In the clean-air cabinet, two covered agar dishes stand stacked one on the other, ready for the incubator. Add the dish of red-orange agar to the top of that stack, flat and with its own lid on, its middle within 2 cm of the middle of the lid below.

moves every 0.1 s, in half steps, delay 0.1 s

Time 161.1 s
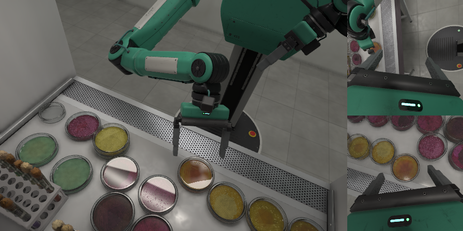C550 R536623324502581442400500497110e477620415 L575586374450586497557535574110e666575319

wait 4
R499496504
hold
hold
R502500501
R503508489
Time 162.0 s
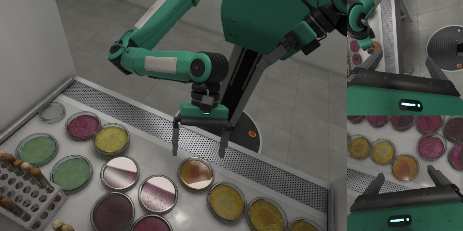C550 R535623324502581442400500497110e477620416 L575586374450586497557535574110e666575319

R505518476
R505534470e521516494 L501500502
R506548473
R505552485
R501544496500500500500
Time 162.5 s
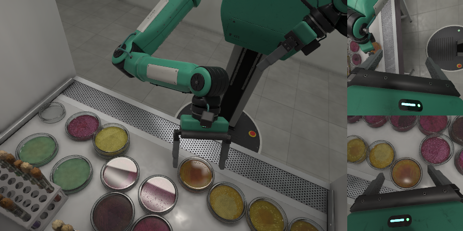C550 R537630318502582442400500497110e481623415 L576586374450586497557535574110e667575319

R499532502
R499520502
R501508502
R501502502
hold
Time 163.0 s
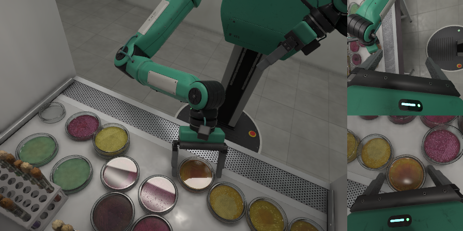C550 R537638317502582442400500497110e481625417 L576586374450586497557535574110e667575319

R499498502
R499498502500500500481
hold
hold
hold
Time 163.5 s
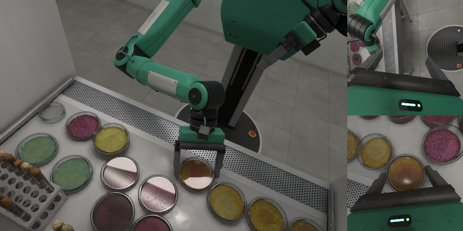C550 R537638317502582442400500497099e481626417 L576586374450586497557535574110e667575319

R499496502
R499486502500500500490
R499474502
R496462505
R486456511500502500500
R460464521500506500500
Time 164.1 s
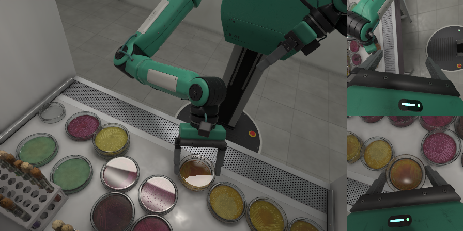C550 R536634317502582442400500497099e481624416 L576586374450586497557535574110e667575319

R438476534500508500500
R420488543500508500500
R413496547500508500500
R420504543500508500500
R435508535500508500500
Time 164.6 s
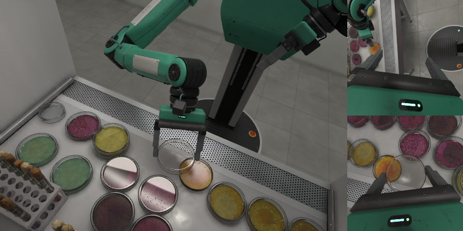C550 R520628325498582442400500503099e470621426 L576586374450586497557535574110e667575319

R458514523
R478516512
R492510506499502502500
hold
hold
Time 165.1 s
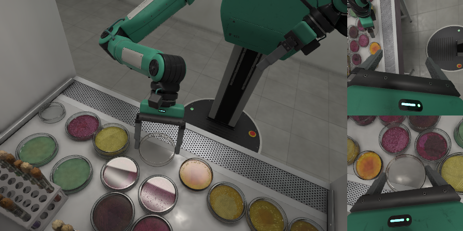C550 R509632331496582442400500507099e465621436 L575586374450586497557535574110e667575319

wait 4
R502498501
hold
hold
hold
R499510502
R499520502
R499526502
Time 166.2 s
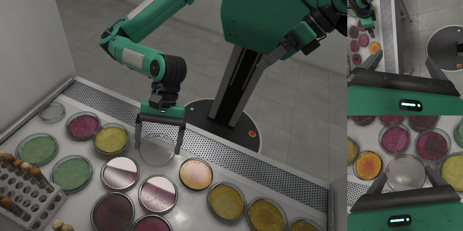C550 R509633331495582442400500508099e465621436 L576586374450586497557535574110e667575319

R501524502
R501520502
R501514502
hold
hold
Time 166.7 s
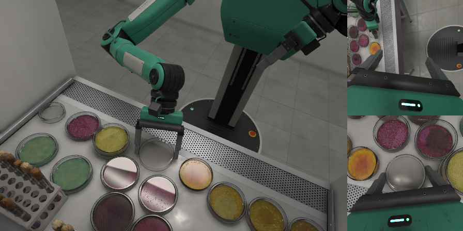C550 R509639331495582442400500508099e466623438 L575586374450586497557535574110e667575319

R502500501500500500511
hold
hold
hold
R499494502
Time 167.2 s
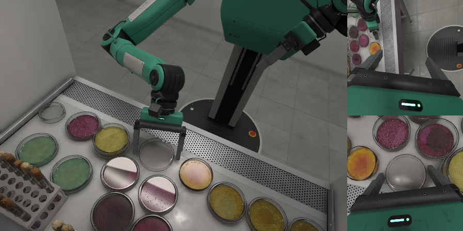C550 R509639331496582442400500508110e466624438 L575586374450586497557535574110e667575319

R499480502
R504464499
R526450491500496500500
R552446480500492500500
R578462469500490500500
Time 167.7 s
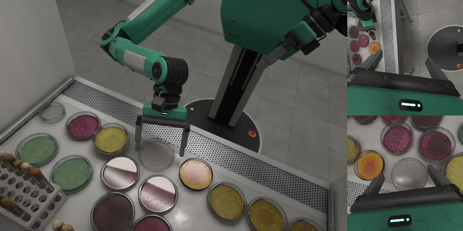C550 R512632329497582442400500506110e466622435 L575586374450586497557535574110e667575319

R592486463500490500500
R588498464500490500500
R574500470500492500500
R554502481
R534502489498498499500
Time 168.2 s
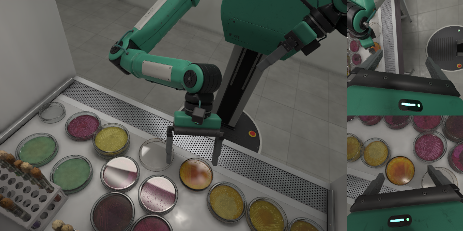C550 R534629320501582443400500497110e477622418 L576586374450586497557535574110e666575319

R516500496
hold
hold
hold
R500512494
R500524485
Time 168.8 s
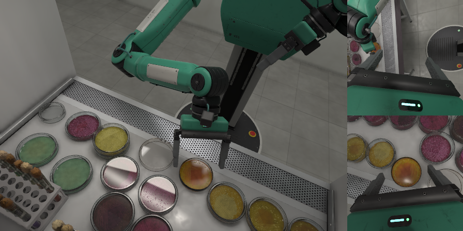C550 R537629319502581442400500497110e480622415 L576586374450586497557535574110e667575319

R502534488
R501536496
R499530502
R499520502
R499508502
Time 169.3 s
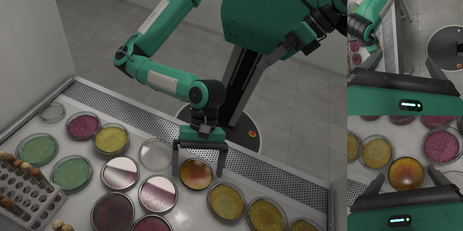C550 R537638317502581442400500497110e481625417 L576586374450586497557535574110e667575319

hold
hold
R499498502500500500474
hold
hold
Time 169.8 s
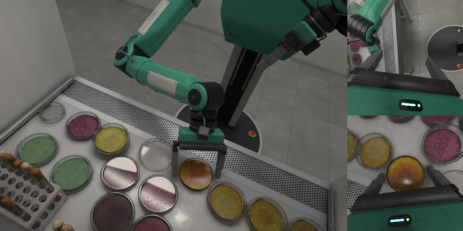C550 R537639317502581442400500497097e481625417 L576586374450586497557535574110e667575319

hold
R501496502
R501482502
R499466502500500500490
R488446507500504500500
R471434514500508500500
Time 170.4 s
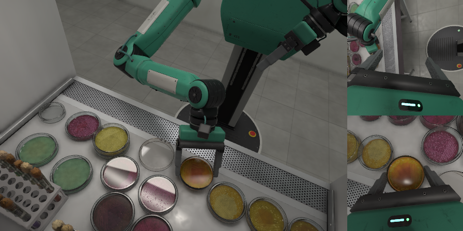C550 R536636317502581442400500497092e481624416 L576586374450586497557535574110e667575319

R440440526500514500500
R416456537500516500500
R399474543500518500500e452492555
R394486546500516500500e454496563
R394494546500516500500
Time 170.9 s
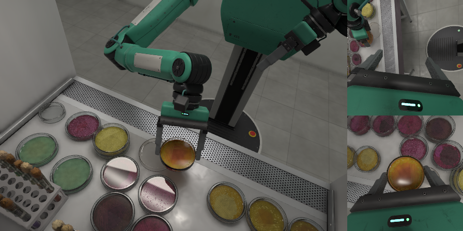C550 R519623324495581442400500509092e471619422 L576586374450586497557535574110e667575319

R399496545499518502500
R411496540499516502500
R426498532500512500500
R447498524500508500500
R466498515500506500500
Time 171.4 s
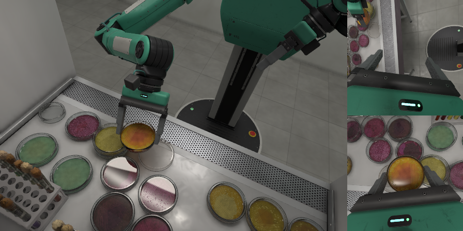C550 R494623334487581443403500523092e461617439 L575586374450586497557535574110e667575319

R485498508
hold
hold
hold
hold
R486498504
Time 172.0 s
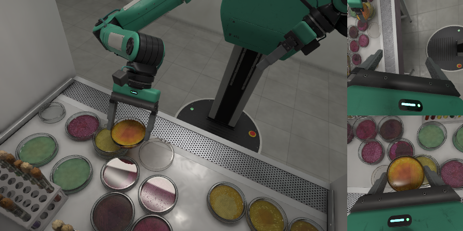C550 R489623336486581444403500525092e459616443 L575586374450586497557535574110e667575319

R469500505
R454504507
R450508508
R458514506
R474520505
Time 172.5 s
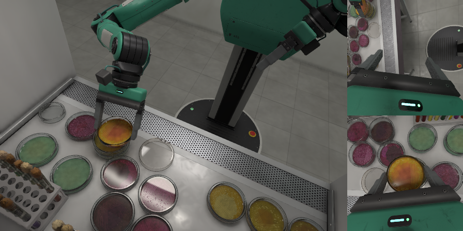C550 R479625337486581444403500525092e456614448 L575586374450586497557535574110e667575319

R489520503
R499516502
hold
hold
R502498501
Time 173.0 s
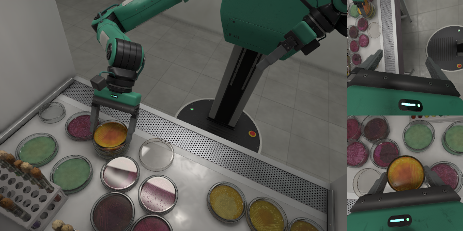C550 R477629337486581444403500525092e456615451 L575586374450586497557535574110e667575319

hold
R502498501500500500519
hold
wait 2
R501496502
R501484502
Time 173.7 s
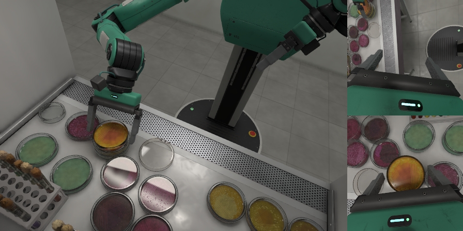C550 R477629337486581444403500525110e456615451 L575586374450586497557535574110e667575319

R504470501
R523460499500496500500
R548460493500492500500
R574474491502488501500
R591488488502484501500
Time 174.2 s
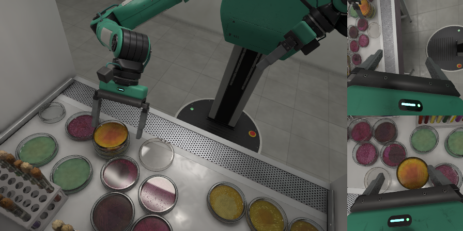C550 R484621336488581443402500521110e456613447 L575586374450586497557535574110e667575319

R600498488502484501500
R595502489500484500500
R578514492500488500500
R556524496502492501500
R532526499
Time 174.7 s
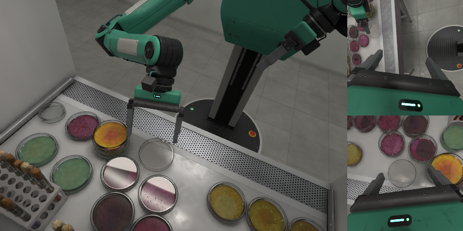C550 R505622334494582443400500509110e462617435 L576586374450586497557535574110e666575319

R515522500
R504512501
hold
hold
R500514494
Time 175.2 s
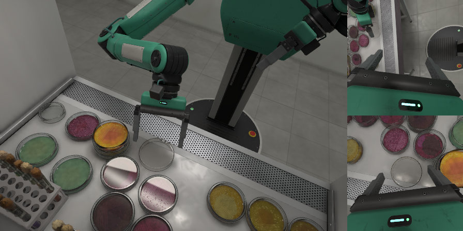C550 R509627333495582444400500508110e464619435 L575586374450586497557535574110e667575319

R500532487
R500544487
R500546494
R500538500
R501524502
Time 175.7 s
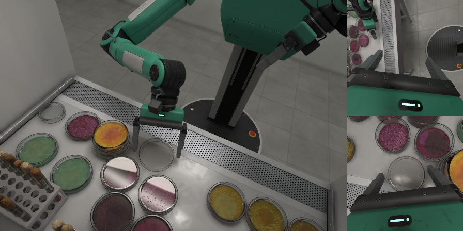C550 R509637330495582444400500508110e466622436 L575586374450586497557535574110e667575319

hold
R502502501
hold
hold
R499498502498500499481
hold
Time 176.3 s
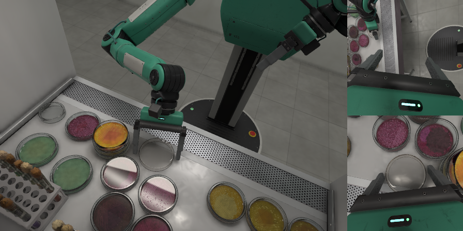C550 R509639330495582444400500508110e466624437 L575586374450586497557535574110e667575319

R501498502500500500500
hold
R502496501
R499486502
R499470502500500500490
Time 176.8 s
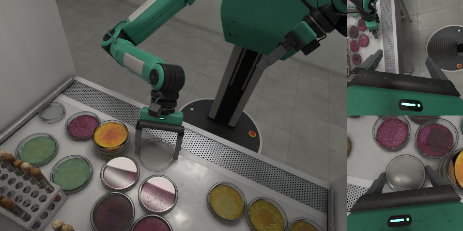C550 R509639331495582443400500508099e466624438 L575586374450586497557535574110e667575319

R502452501
R499438502500502500500
R486426504500508500500
R469426507500510500500
R442448514500512500500
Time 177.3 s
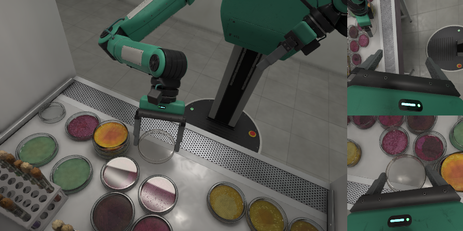C550 R508626331494582443401500510099e465619433 L576586374450586497557535574110e667575319

R417476521500512500500
R405494524500512500500
R408498523500512500500
R421500518500512500500
R440504513499508502500
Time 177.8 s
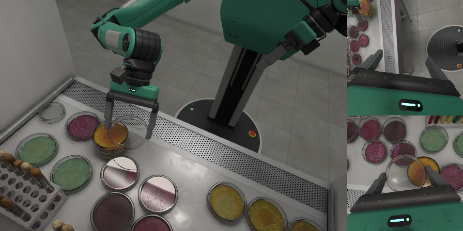C550 R490620335489582444402500520099e457613442 L575586374450586497557535574110e667575319

R462510509499506502500
R477512508
hold
R499500502
hold
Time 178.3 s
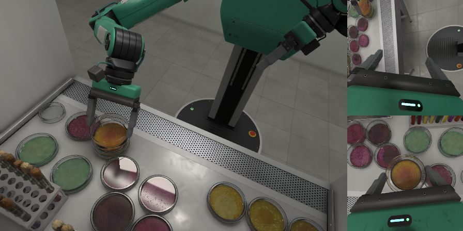C550 R477622337485582445403500525099e455612448 L575586374450586497557535574110e667575319

hold
R502500501
R502504501
R502508501
R501510502
R501510502
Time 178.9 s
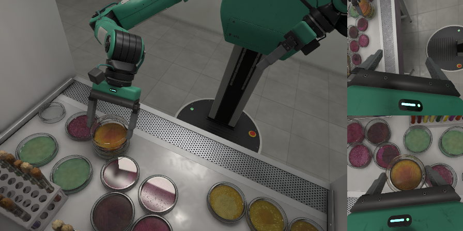C550 R477624337485582445403500525099e455612448 L575586374450586497557535574110e666575319

R501508502
R502508501
R502508501
R502508501
R501510502
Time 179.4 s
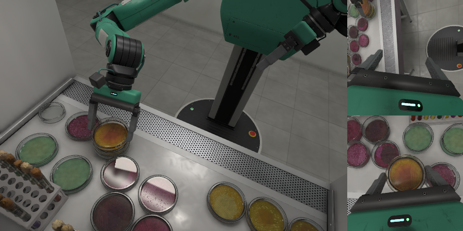C550 R477627337485582445403500525099e455614449 L575586374450586497557535574110e667575319

R501508502
hold
hold
R502500501500500500511
hold
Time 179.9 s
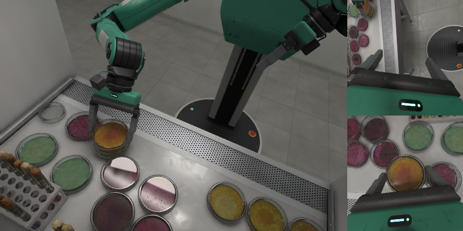C550 R477628337485582445403500525100e456614450 L575586374450586497557535574110e667575319

hold
R501496502
R501488502
R502474501
R504454507
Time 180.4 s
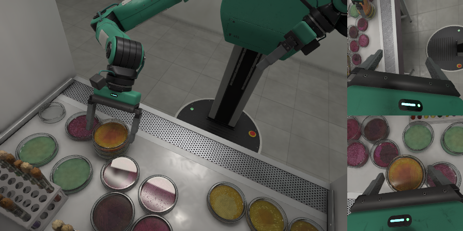C550 R477627337485582445403500525110e456614450 L575586374450586497557535574110e667575319

R508434521
R513426541
R518430564
R520442573e487484530
R519454568e489486530
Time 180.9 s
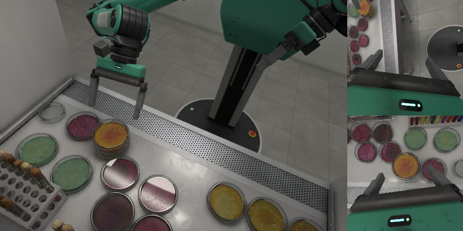C550 R480611347485582445403500525110e452608452 L575586374450586497557535574110e667575319

R516468553
R512478537
R506488521
R503494509
hold
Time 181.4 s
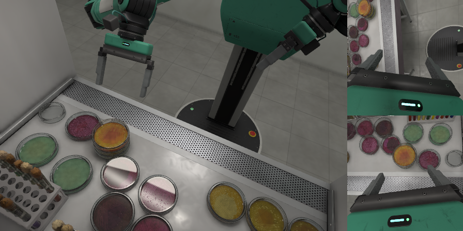C550 R482604358485582445403500525110e450605458 L575586374450586497557535574110e667575319

hold
hold
hold
hold
hold
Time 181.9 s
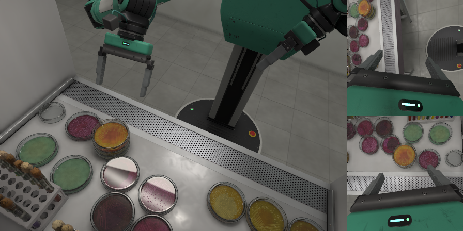C550 R482605358485582445403500525110e450605458 L575586374450586497557535574110e667575319

hold
hold
hold
hold
hold
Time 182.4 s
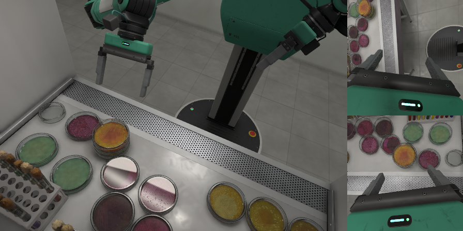C550 R482605358485582445403500525110e450605458 L575586374450586497557535574110e667575319

done
